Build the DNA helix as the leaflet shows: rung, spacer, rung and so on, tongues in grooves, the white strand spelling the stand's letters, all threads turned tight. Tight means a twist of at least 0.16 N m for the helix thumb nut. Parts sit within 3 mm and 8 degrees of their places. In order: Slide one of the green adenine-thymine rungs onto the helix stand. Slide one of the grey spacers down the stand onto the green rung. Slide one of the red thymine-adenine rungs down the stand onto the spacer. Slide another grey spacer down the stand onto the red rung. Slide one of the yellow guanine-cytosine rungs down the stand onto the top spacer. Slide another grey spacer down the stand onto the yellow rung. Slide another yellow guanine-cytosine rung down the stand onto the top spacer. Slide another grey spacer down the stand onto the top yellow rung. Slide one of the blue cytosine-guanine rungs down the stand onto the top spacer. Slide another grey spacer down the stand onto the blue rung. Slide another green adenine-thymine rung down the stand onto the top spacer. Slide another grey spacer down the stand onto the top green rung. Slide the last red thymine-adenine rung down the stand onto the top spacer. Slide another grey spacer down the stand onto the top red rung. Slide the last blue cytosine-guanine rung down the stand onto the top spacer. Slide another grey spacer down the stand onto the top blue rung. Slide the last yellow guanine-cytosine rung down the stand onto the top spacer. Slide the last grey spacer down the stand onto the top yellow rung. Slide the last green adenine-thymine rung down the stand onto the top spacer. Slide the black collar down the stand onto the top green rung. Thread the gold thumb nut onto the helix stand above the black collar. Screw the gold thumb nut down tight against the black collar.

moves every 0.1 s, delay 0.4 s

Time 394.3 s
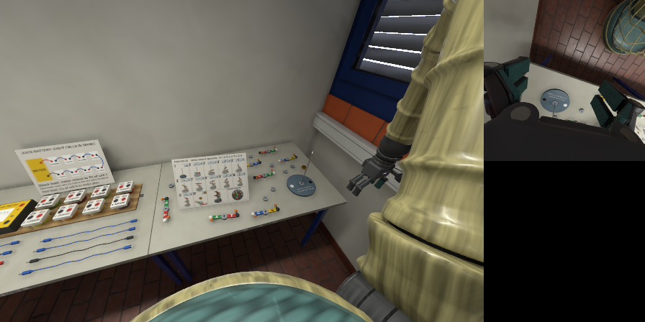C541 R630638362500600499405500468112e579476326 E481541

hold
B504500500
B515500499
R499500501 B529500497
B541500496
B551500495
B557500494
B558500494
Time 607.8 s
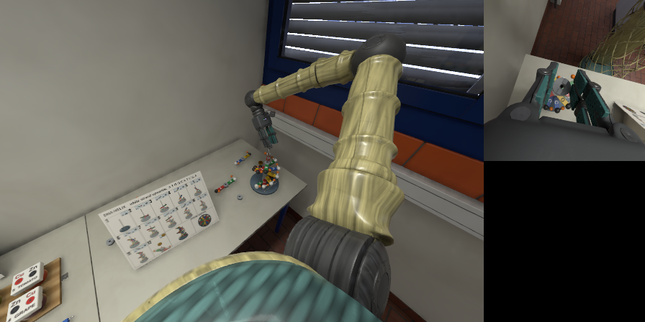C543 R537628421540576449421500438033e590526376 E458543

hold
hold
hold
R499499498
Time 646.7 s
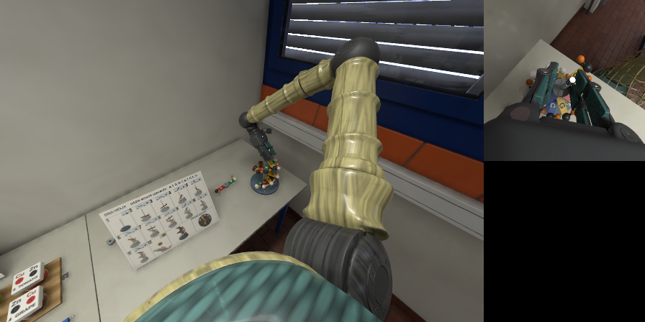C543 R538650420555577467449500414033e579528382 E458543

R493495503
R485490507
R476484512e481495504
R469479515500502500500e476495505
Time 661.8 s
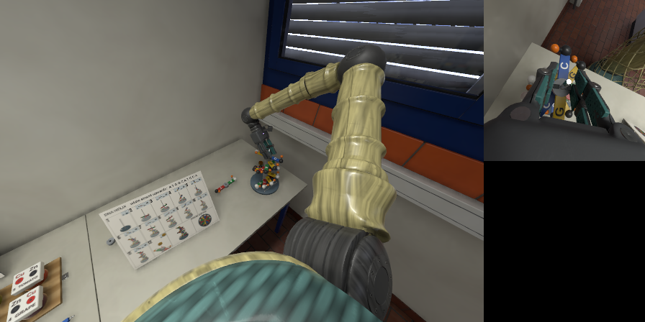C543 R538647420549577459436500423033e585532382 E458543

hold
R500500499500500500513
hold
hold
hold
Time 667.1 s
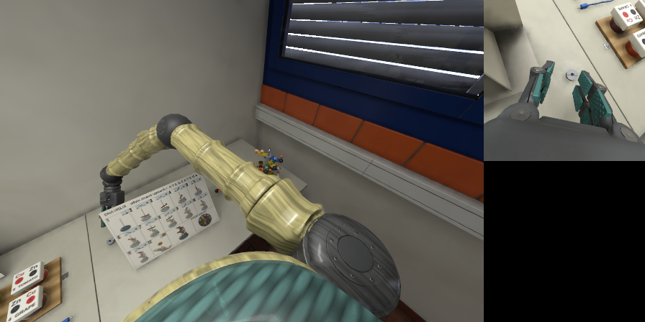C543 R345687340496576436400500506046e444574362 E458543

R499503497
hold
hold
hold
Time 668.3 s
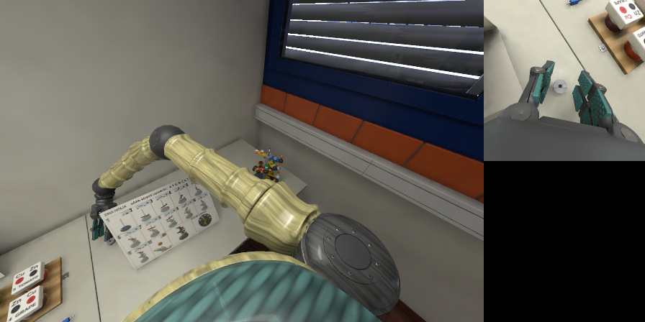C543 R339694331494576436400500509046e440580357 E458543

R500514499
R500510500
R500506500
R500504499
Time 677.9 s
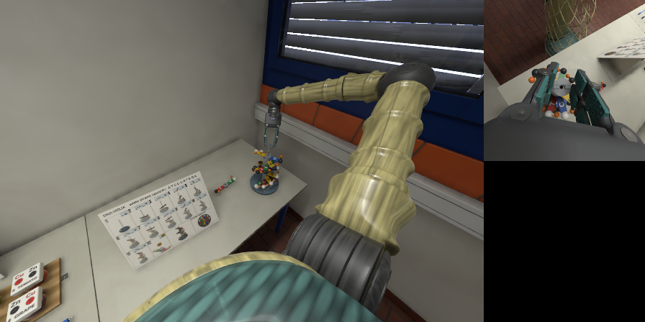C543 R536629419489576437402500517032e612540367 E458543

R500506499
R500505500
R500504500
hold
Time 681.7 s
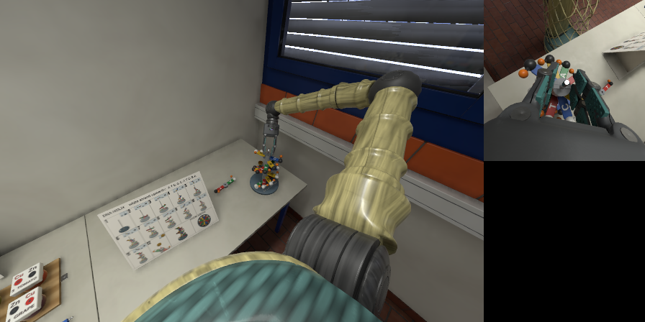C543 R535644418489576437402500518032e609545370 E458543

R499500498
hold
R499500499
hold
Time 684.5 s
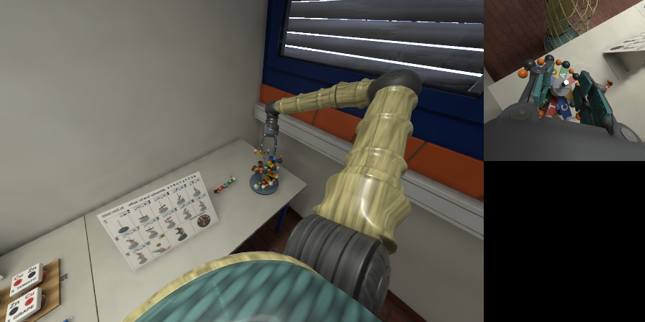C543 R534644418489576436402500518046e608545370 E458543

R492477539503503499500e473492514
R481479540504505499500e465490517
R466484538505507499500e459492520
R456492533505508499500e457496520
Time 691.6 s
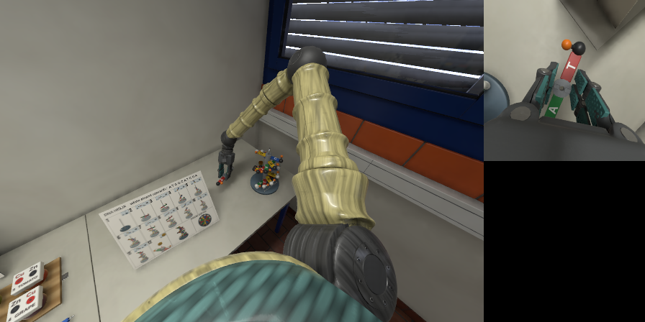C543 R475678411488594469406499534033e550532391 E458543

R512470490500480499500
R513470490499480499500
R514471490499481499500e515486491
R516473490500481500500e517487490
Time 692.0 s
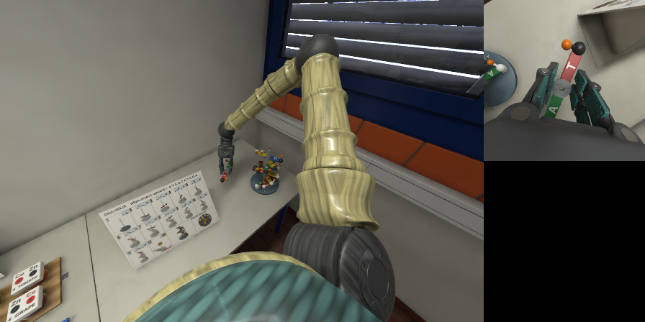C543 R479665408498594466400500506033e555525387 E458543

R518473490500480500500e517486489
R519473490500480499500e516488489
R519474491500481499500
R521476492500481499500
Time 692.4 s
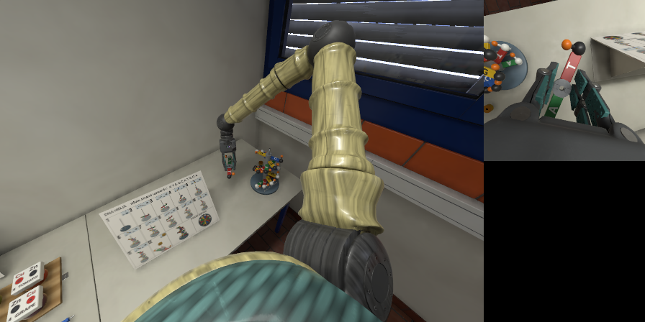C543 R485653404507594467403500477033e562518383 E458543

R522476493499480499500
R524477494500480499500e523492487
R525479495500481499500e524494487
R526480497500481499500e524495487
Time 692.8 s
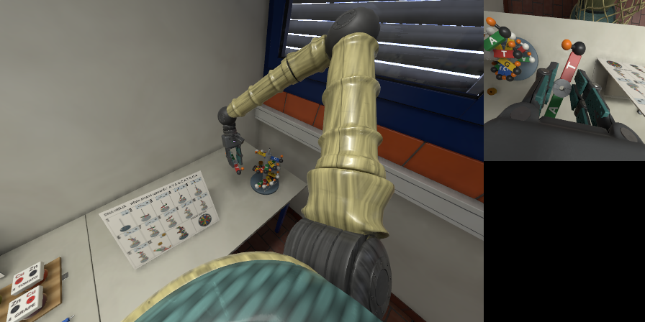C543 R494641400516594471413500450033e571513377 E458543

R527481500500481499500e524496486
R528482502500481499500e525497486
R528483505500481499500e525499486
R528486508500481499500e524501487
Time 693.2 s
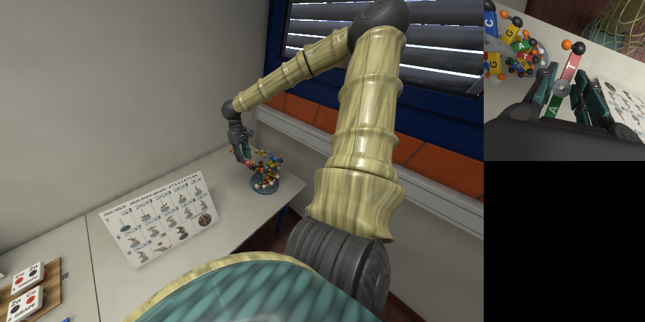C543 R505632398524594477432500427033e582510371 E458543

R529489511500480498500e523503488
R529490514500480498500e523504488
R527493516500481499500e521504489
R523495516500484499500e517504491
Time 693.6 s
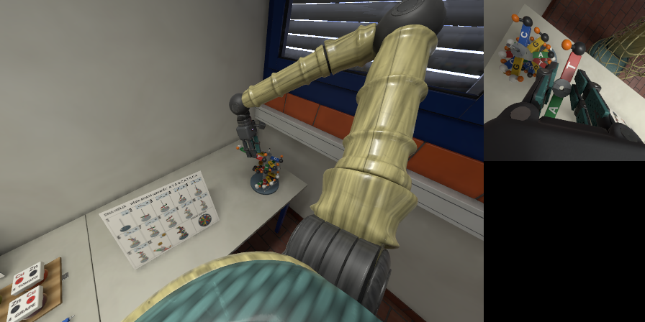C543 R517625401529594485455500411033e594510365 E458543

R518498515500486499500e510499493
R516500515500486499500e491477489
R517501519501484500500e480464487
R518503521501483500500e481470489
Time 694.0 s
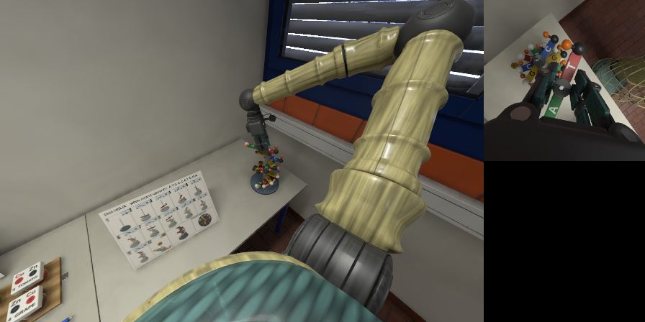C543 R528622407533594493481500402033e603512360 E458543

R515506519501484500500e484480494
R512509517501486500500e485487498
R509511513501491500500e486491501
R505511509500495500500e487494502
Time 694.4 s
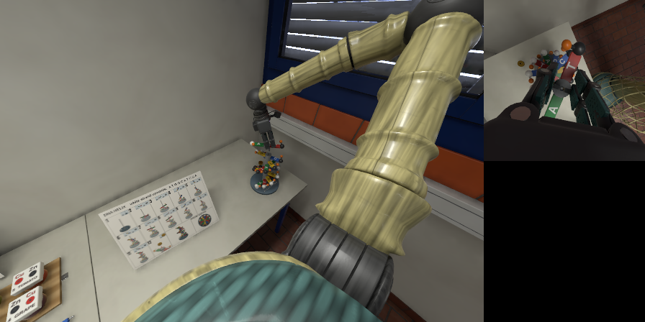C543 R535623414534594500501500400033e599504356 E458543

R501508504e487494502
R500504500e487493501
R500502499e488492500
Re487491499
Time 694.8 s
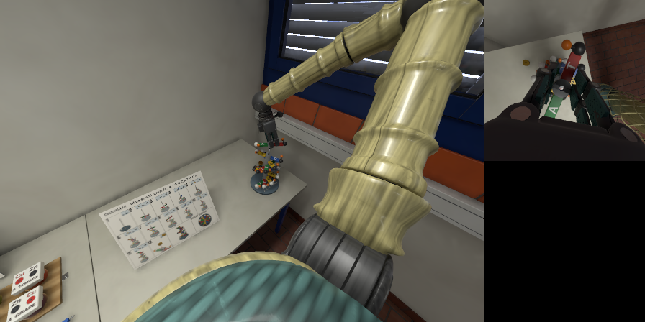C543 R540628421533594506519500402033e591497356 E458543

Re487491499
Re488492499
R499499499
hold
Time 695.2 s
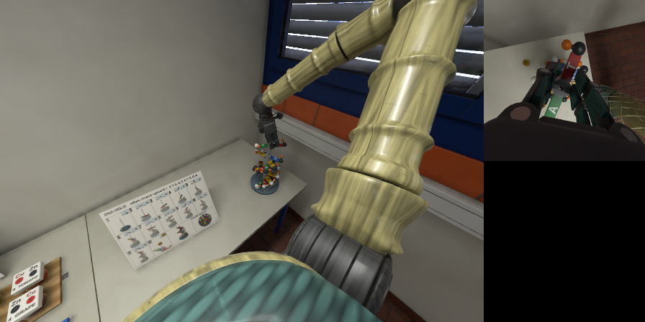C543 R541629422534594507519500402033e586494356 E458543

hold
hold
hold
R498501498e493496500
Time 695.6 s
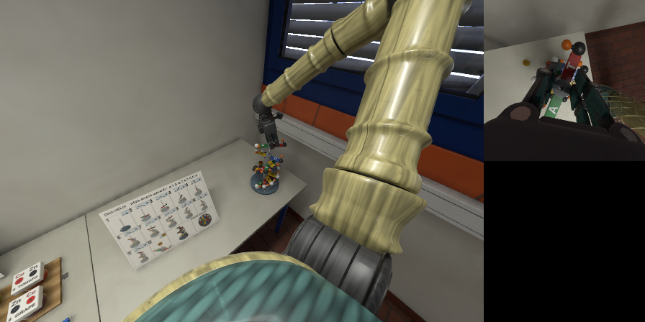C543 R541630422534594507519500402033e583492356 E458543

R496501496e487493499
R496502496e486493500
R498504498e488495501
R500505499e490497502
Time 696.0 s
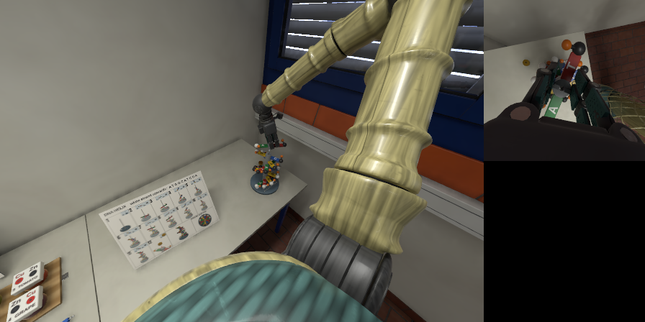C543 R541630422533594506519500402033e583492356 E458543

R500505500e493499502
R499505500
R499504499
hold
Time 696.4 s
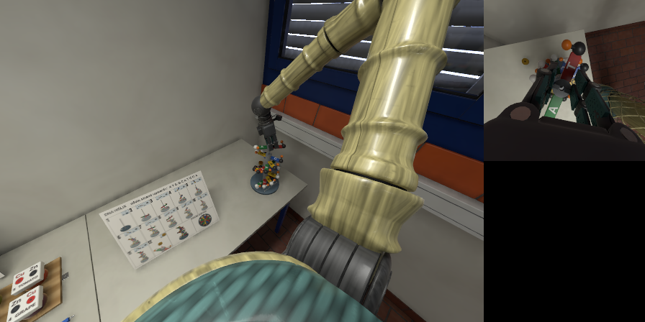C543 R540632421534594506519500402033e576489357 E458543

R500500499
hold
hold
R499502500
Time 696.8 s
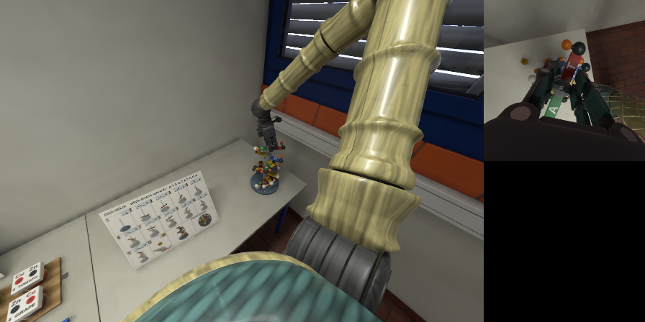C543 R540634421534594506519500402033e575489357 E458543

R500505500
R500508500
R500509499
R499509499
R499509499e500506505
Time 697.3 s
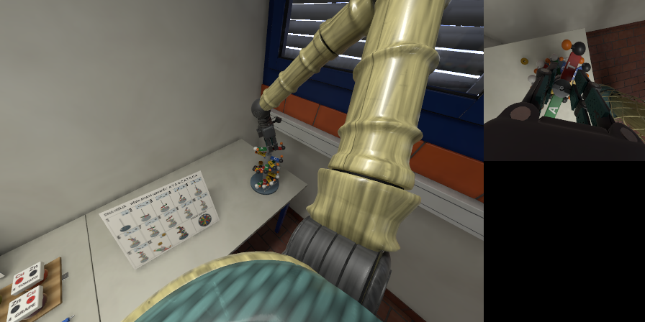C543 R540635421534594506519500402033e574490358 E458543

R500508499
R500507499
R500504500
R499502500
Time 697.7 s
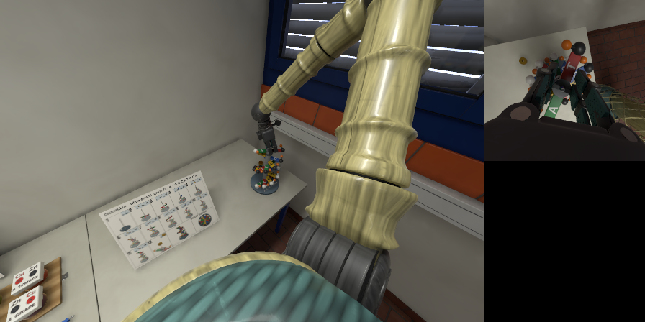C543 R540639421534594506519500402033e573491360 E458543

R499501499
hold
R500501499
hold
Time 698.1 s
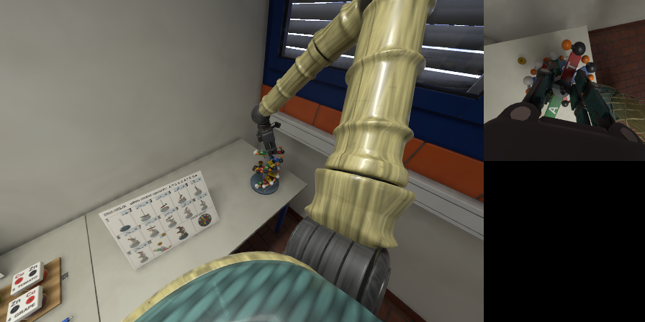C543 R540641421534594506519500402033e573493362 E458543

hold
R500500500
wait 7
R500499500500500500513
hold
R499500499
R499500499
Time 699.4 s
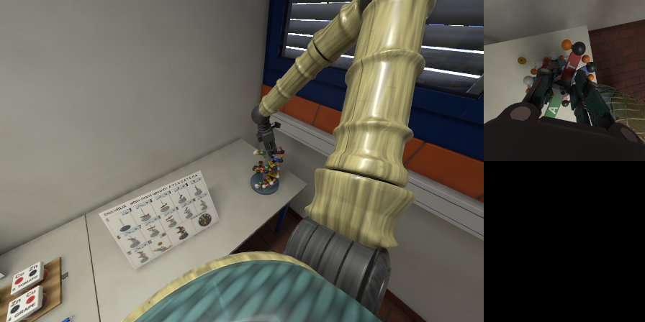C543 R540641421533594506519500402033e573493362 E458543

R498498499
R492494498
R483488496
R473481493e489490495
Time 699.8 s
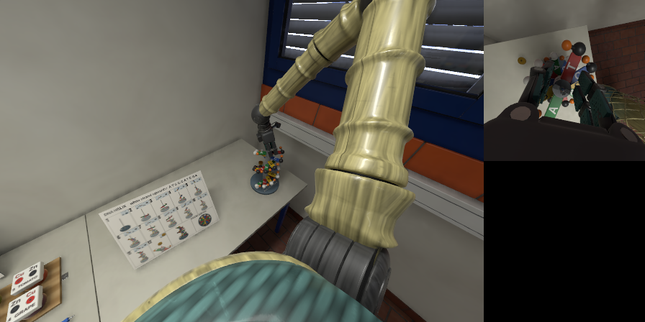C543 R540642421533594506519500402046e572493362 E458543

R465477493500501500500e486490495
R458479496500504500500e478492500
R451485500500506500507e470497506
R447496505500508500500e462504514
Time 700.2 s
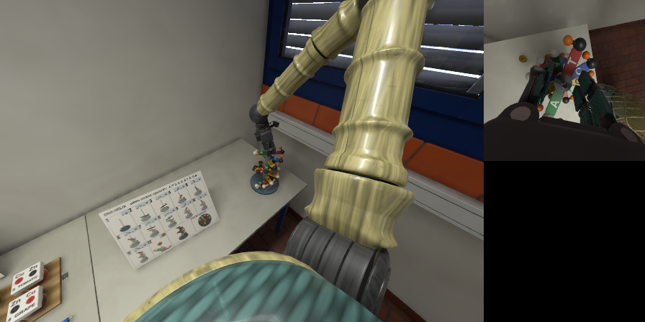C543 R535638420533594506519500402046e569490360 E458543

R445506508500510500500e457511518
R446511507500510501500
R446513506500510501500
R447513504500510501500
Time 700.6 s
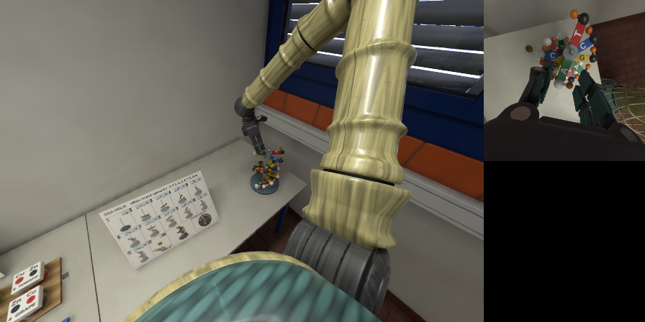C543 R516630419534594505513500401046e556489363 E458543

R446515502500510501500e456519515
R446516501500511501500e457520514
R447517500500511501500e457521511
R447517498500510501500e457521509
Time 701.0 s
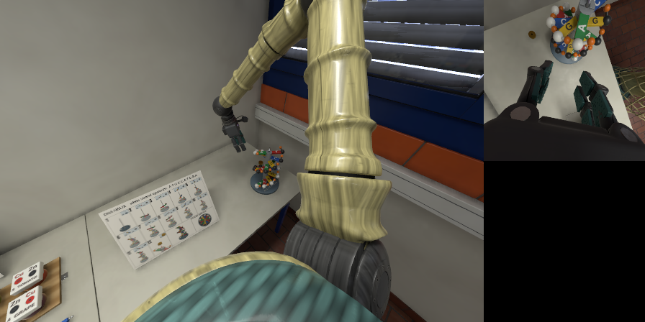C543 R492635423535594499498500400053e535495370 E458543

R448518496500510501500e458522507
R448518494501510501500e459522505
R448519492500510501500
R449519491500510501500
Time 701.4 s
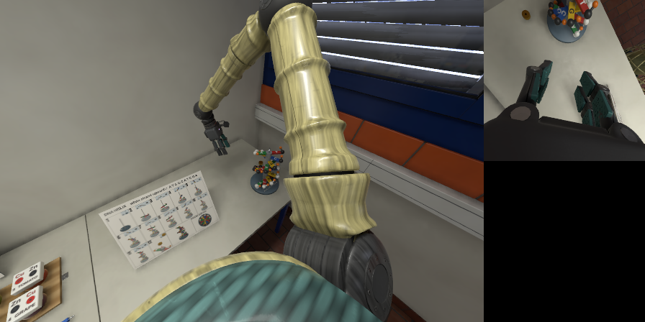C543 R469642423534594493482500402053e516504375 E458543

R449519489500511500500
R449519487500510500500
R450520485501510501500e465525498
R452520483501510501500
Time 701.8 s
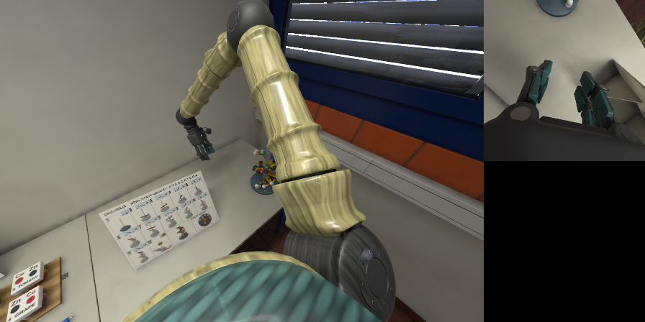C543 R449649421533594489469500405053e502512377 E458543

R453521482500511501500
R453521480500510501500
R453521478500510501500
R454521477501511501500
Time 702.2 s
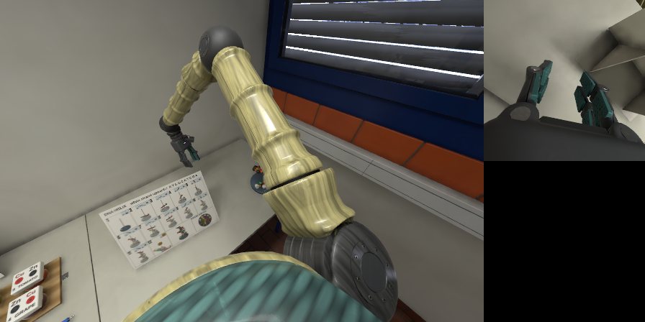C543 R427658416531594484455500411053e484523376 E458543

R456521475501511501500e471526490
R457521473500510500500e473527489
R459521472500510500500
R459522470500510501500
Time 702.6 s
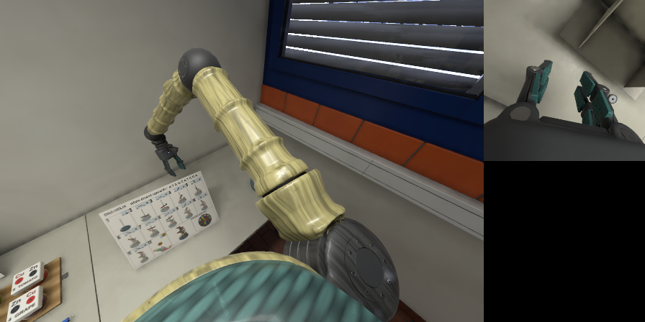C543 R404668406528594479440500420053e465537371 E458543

R461523469500510501500
R463523467500511501500
R465523466501510501500
R472522469501508501500
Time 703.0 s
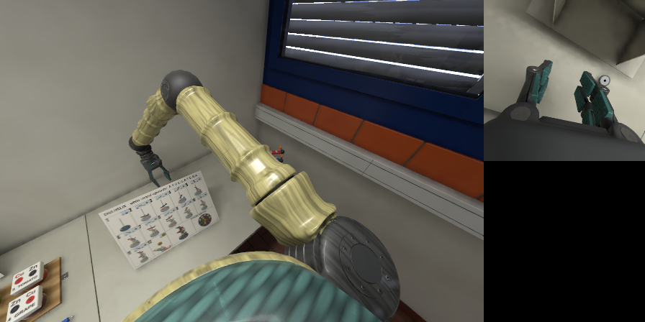C543 R385677394525594475428501431053e453548365 E458543

R478520474500506500500
R487516481500504500500
R493512488e497509498
R497508493e500505500
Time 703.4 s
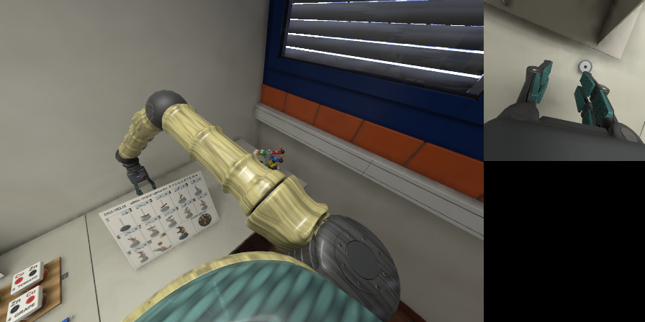C543 R369687380520594472419500442053e442558358 E458543

R499504497
hold
hold
R500500500
